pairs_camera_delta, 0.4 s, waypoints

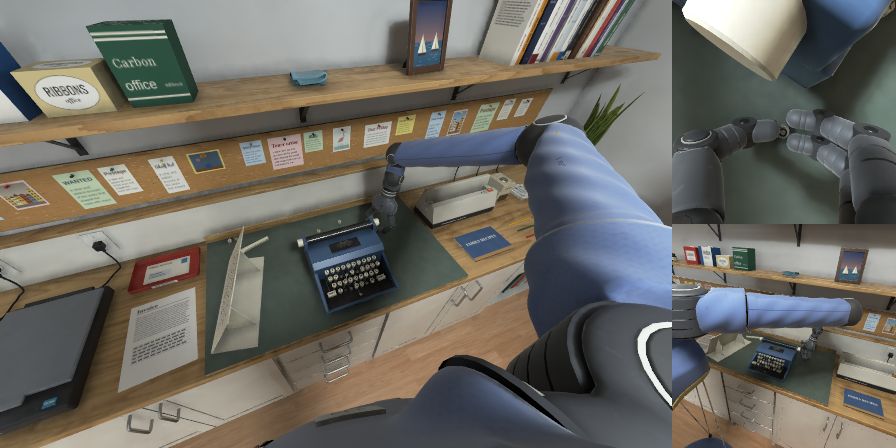R 186 26 1085, -17 82 55, -76 -46 45, 7, tips 0 -16 158, 15 12 159, -15 14 160. Base. Head -20 45. Camera 832, 0 -70 -71

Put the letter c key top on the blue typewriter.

position x=+0 y=-17 z=-18 rotation rx=-0.1 ry=+0.0 rz=+0.0 grip=-7 thumb thumb_x=+0 thumb_y=+3 thumb_z=-1 index index_x=+0 index_y=-1 index_z=+0 middle middle_x=+0 middle_y=-4 middle_z=-1 | base forward=+0 left=+0 turn_left=+0.0 | head pan=+0.1 tilt=+0.0
